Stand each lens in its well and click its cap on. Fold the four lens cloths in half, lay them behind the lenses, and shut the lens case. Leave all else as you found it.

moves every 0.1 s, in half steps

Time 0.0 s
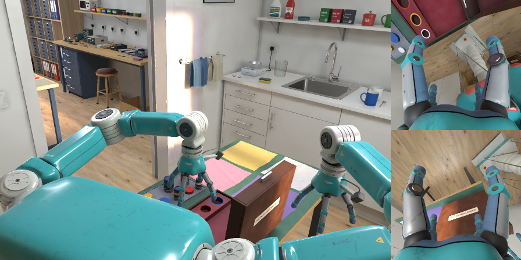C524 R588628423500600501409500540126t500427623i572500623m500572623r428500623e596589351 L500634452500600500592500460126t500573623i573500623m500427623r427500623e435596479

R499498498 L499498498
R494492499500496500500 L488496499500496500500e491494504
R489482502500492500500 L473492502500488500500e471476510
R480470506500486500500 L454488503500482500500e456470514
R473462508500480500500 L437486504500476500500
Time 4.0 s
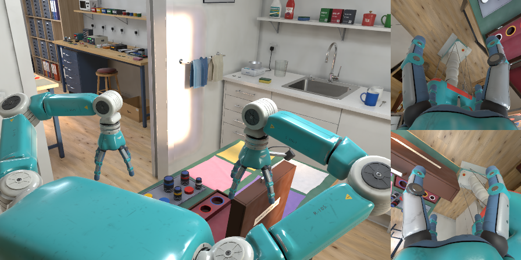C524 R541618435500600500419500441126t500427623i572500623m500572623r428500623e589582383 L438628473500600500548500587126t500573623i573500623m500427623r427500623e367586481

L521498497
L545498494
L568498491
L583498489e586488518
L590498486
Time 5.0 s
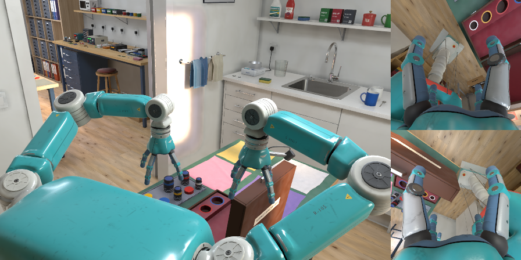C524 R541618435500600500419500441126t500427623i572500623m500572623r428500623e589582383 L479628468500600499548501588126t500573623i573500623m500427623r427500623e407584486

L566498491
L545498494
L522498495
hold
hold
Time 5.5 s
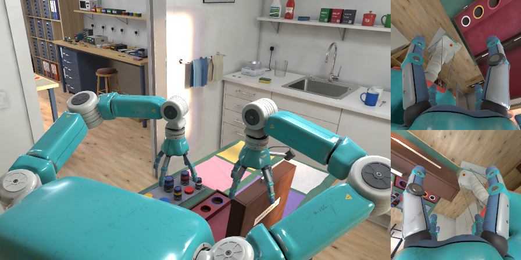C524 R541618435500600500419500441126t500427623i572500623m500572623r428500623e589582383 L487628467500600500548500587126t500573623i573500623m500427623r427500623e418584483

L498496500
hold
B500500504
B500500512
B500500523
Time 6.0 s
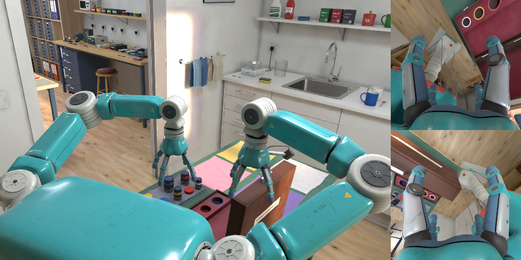C524 R541618437500600500420500440126t500427623i572500623m500572623r428500623e590582384 L486628468500600500547500588126t500573623i573500623m500427623r427500623e416584483

R496496499 B500501533
B500502540
B500503547
L500500502 B500504554
B500506560
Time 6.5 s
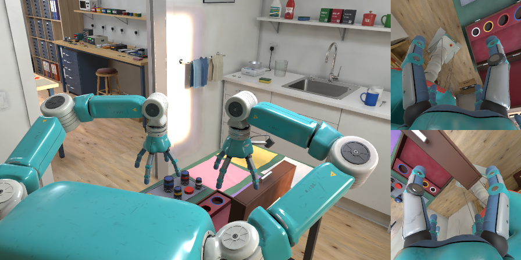C524 R530618450500600500432500427126t500427623i572500623m500572623r428500623e588582405 L471628471500600500531500595126t500573623i573500623m500427623r427500623e402584475

R498498500 L498498500 B500508565
B500510570
B500512574
B501515578
L498498500 B502517580
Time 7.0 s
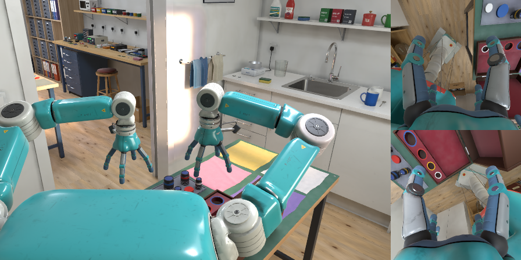C524 R509618468500600500455500411126t500427623i572500623m500572623r428500623e578582440 L447628471500600500503500600126t500573623i573500623m500427623r427500623e380584457

R498498501 B502520578
R498498501 B502522573
B502525569
B501528565
B501530563
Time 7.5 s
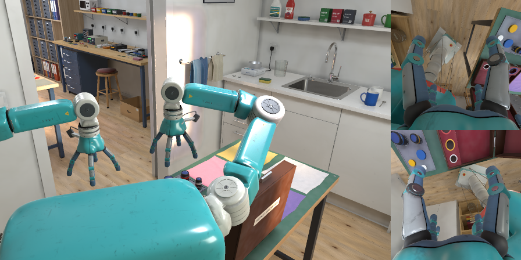C524 R482618482500600500483500401126t500427623i572500623m500572623r428500623e556582475 L421628467500600500474500596126t500573623i573500623m500427623r427500623e361584432

B500532563
B500535553
B500538545
R502498499 B500540540
B499542527
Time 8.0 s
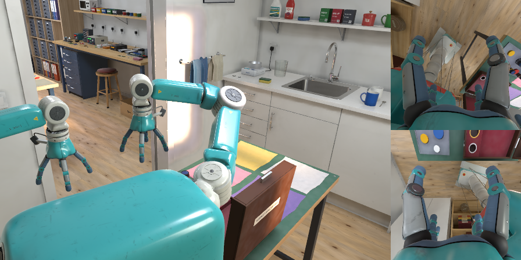C524 R458618487500600500507500400126t500427623i572500623m500572623r428500623e530582499 L402628458500600500452500588126t500573623i573500623m500427623r427500623e352584409

R502498500 B498544518
B497545518
B497546514
B496547507
L502498500 B498547502
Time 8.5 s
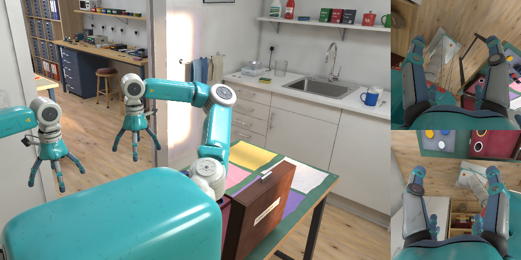C524 R453618488500600500511500401126t500427623i572500623m500572623r428500623e523582504 L399628457500600500448500585126t500573623i573500623m500427623r427500623e351584404

L504496499 B504547501
B512548490
R497502505 B520548482
L501500504 B527547479
B535546478
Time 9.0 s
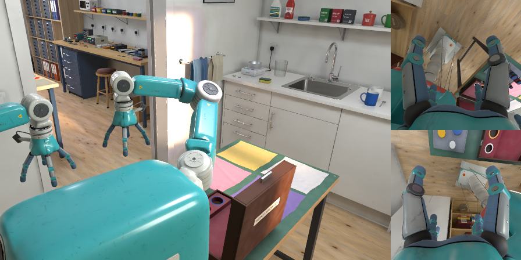C524 R442618498500600500515500401126t500427623i572500623m500572623r428500623e512582515 L389628465500600500444500583126t500573623i573500623m500427623r427500623e344584408

B541545477
R498498501 B547544477
B552543477
B557542477
B561541477
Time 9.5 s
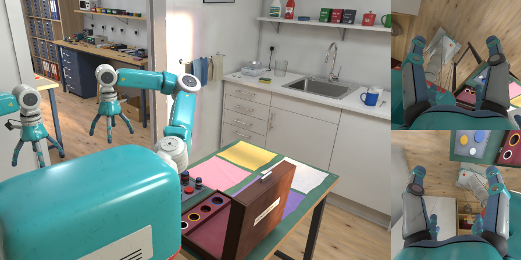C524 R425618519500600500515500401126t500427623i572500623m500572623r428500623e493582538 L372628485500600500444500583126t500573623i573500623m500427623r427500623e326584431

B564540477
B567539477
B566537477
L502496499 B567536477
B566535476
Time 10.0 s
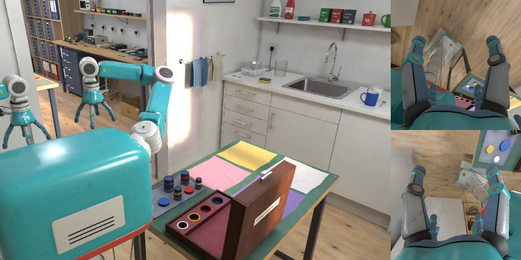C524 R399618551500600500515500401126t500427623i572500623m500572623r428500623e470582567 L346628518500600500444500583126t500573623i573500623m500427623r427500623e302584460

B564534476
B560533476
B557532476
B552531476
B546530476
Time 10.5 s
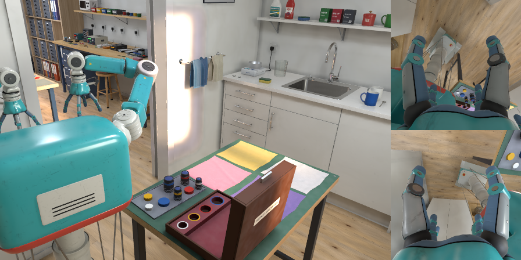C524 R380618575500600500515500401126t500427623i572500623m500572623r428500623e448582594 L327628542500600500444500583126t500573623i573500623m500427623r427500623e281584487

B540529476
B533528476
B526528476
B518528476
B509528476
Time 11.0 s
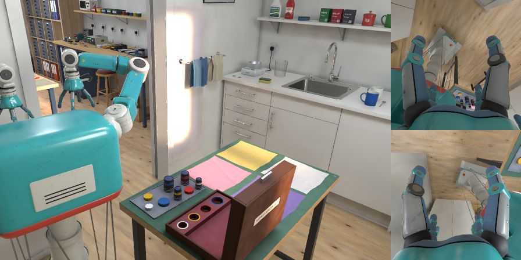C524 R368618590500600500515500401126t500427623i572500623m500572623r428500623e437582608 L314628557501600500444501583126t500573623i573500623m500427623r427500623e269584501

B502528475
B499527475
B501526480
R500498500 B505525475
B509525461
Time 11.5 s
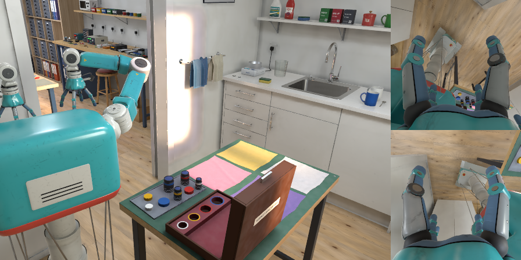C524 R369618592500600500512500401126t500427623i572500623m500572623r428500623e438582609 L315628560500600500447500585126t500573623i573500623m500427623r427500623e267584507

B512524445
L506496499 B515522434
B518520427
R500498502 B522518421
R501500502 L500500502 B525516412
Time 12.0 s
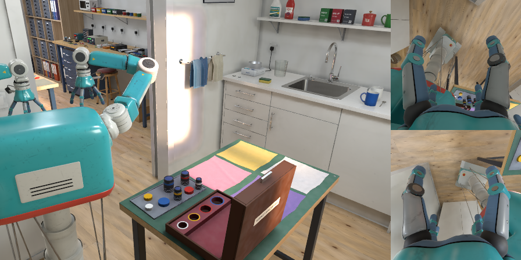C524 R379618602500600500496500400126t500427623i572500623m500572623r428500623e448582608 L320628580500600500461500592126t500573623i573500623m500427623r427500623e264584531

B528513407
L502498499 B531509405
B534506401
R501498504 L501500504 B536503395
R504498501500502500500 B538499392
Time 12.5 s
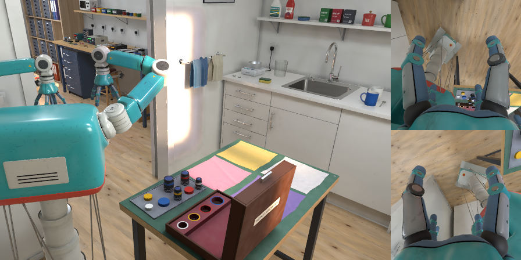C524 R399618612500600500468500405126t500427623i572500623m500572623r428500623e466582600 L336628607500600500489500599126t500573623i573500623m500427623r427500623e268584574

B539495398
B541491408
B544488417
R500498502 B545486427
B545484438
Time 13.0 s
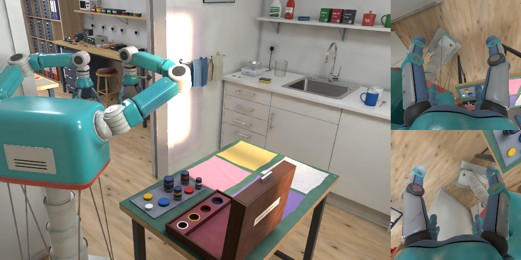C524 R428618615500600500435500424126t500427623i572500623m500572623r428500623e486582577 L368628634500600500526500596126t500573623i573500623m500427623r427500623e294584628

B544482442
B542480444
B541477445
B539475448
B537473451
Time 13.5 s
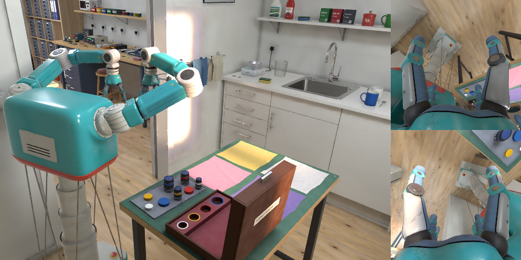C524 R452618616500600500416500446126t500427623i572500623m500572623r428500623e497582563 L400628651500600500553500585126t500573623i573500623m500427623r427500623e327584668

R500498498500498500500 B535471456
B531470461
B529468465
R498496500 B526466471
B522464476
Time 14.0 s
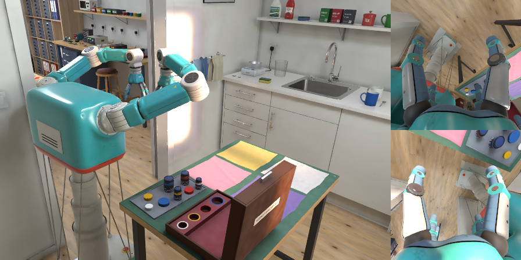C524 R470618613500600500406500465126t500427623i572500623m500572623r428500623e502582551 L427628658500600500570500571126t500573623i573500623m500427623r427500623e361584691

B518463483
B514461490
B510460497
B507459504
B504458511
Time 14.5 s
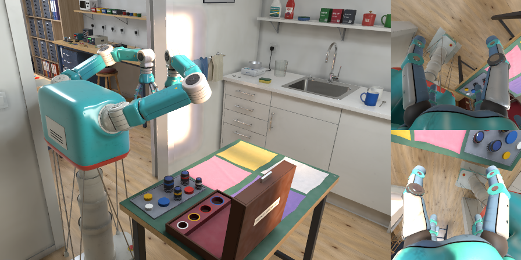C524 R478618610500600500403500474126t500427623i572500623m500572623r428500623e503582544 L439628660500600500576500565126t500573623i573500623m500427623r427500623e379584699

R496498499
hold
hold
hold
hold
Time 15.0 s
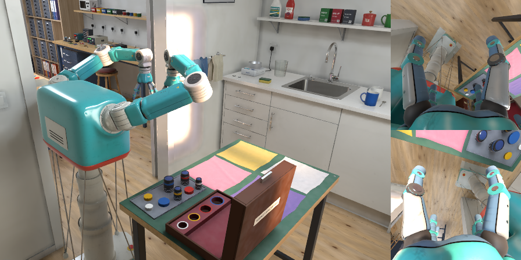C524 R477618612500600500404500471126t500427623i572500623m500572623r428500623e505582548 L436628660500600500575500567126t500573623i573500623m500427623r427500623e375584699

R498496500
hold
hold
hold
hold
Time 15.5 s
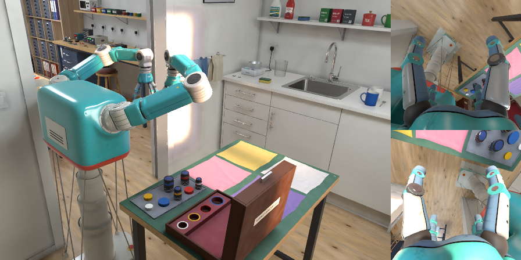C524 R477618612500600500404500471126t500427623i572500623m500572623r428500623e504582547 L437628661500600500575500566126t500573623i573500623m500427623r427500623e376584699

B501500499
B506500497
B515500497
B525500500
B535501509
